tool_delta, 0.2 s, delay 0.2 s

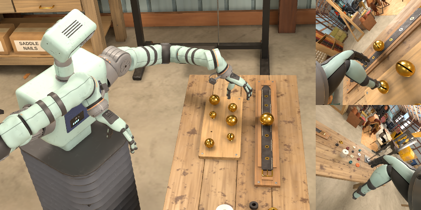R -213 944 1045, 0 100 0, 79 0 -61, 81, tips 13 -10 103, 18 89 104, 3 90 105. L 199 1215 1561, 0 100 0, -99 0 17, 64, tips 12 -1 105, 18 -77 106, 3 -77 106. Base. Camera 2123, -7 61 79, 99 11 0

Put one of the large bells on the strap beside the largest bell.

R500500500500500500500 L453575511499500500501t500500500i500500500m500499500 B500500500
